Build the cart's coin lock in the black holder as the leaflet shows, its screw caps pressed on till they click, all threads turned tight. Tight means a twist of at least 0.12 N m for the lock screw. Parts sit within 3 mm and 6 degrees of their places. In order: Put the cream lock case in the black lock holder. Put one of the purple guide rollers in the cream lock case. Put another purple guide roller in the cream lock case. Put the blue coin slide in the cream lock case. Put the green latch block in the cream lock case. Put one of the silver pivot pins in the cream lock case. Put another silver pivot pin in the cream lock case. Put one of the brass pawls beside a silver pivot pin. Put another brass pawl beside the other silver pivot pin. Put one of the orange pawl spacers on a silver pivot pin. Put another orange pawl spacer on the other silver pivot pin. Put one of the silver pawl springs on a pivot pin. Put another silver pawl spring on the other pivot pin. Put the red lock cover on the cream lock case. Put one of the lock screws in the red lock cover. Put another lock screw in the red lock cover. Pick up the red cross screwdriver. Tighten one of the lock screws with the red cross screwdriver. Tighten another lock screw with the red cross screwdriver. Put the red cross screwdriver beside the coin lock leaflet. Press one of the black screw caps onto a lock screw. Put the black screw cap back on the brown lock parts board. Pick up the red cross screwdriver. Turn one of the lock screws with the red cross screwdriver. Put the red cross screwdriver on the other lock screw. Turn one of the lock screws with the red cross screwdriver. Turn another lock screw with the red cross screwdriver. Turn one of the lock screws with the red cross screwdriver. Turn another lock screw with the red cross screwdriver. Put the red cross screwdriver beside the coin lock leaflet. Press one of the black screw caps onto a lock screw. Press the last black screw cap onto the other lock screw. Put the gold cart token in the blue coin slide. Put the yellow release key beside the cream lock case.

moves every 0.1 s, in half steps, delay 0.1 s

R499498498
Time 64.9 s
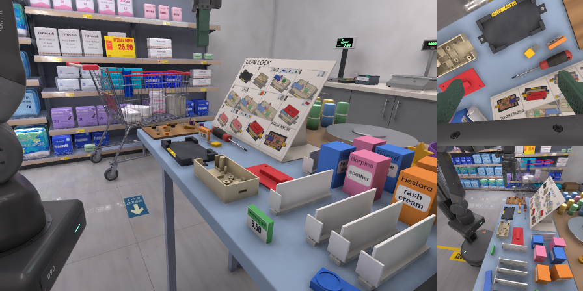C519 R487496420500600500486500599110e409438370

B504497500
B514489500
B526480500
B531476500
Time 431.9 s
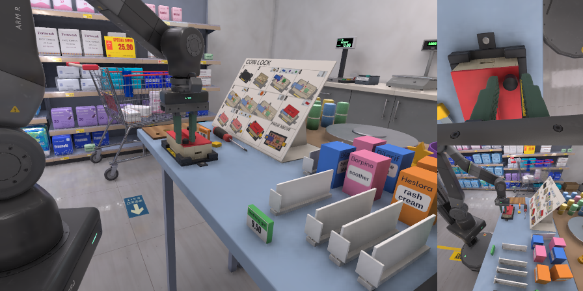C519 R478555404500600500412500452023e419438362

R499488498
R501484498
R501484498
R501490498
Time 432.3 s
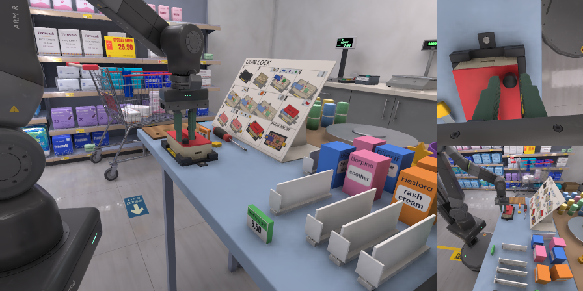C519 R478553404500600500412500452023e418438360

hold
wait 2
R498498499500500500477
hold
hold
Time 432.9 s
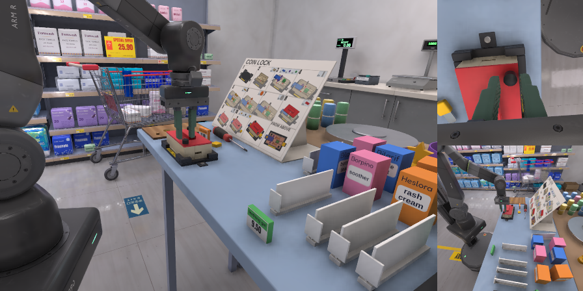C519 R478552404500600500412500452023e418437360

R501500498
hold
hold
hold
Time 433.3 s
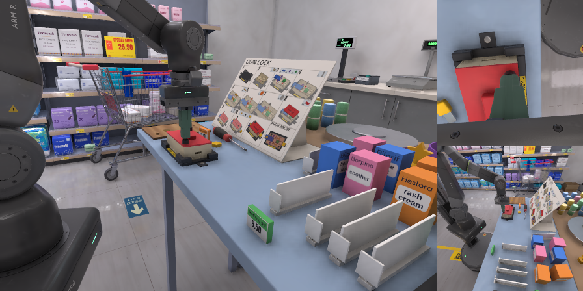C519 R478552404500600500412500452000e418437360

R498504499
R498506499
R501508498
R501506498
hold
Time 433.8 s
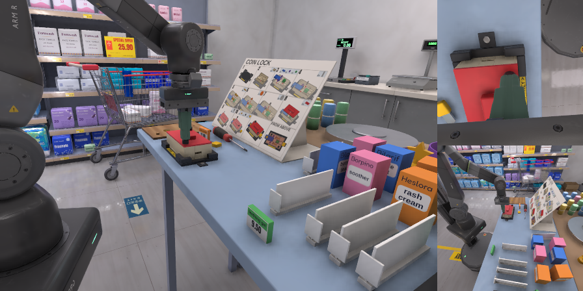C519 R478553404500600500412500452000e418438361

hold
R501512498
R501520498
R501526498
R501530498
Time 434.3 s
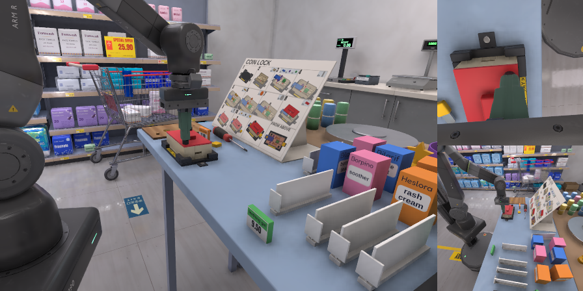C519 R478553404501600500412501452000e419438361

hold
R501528498
R501520498
R501508498
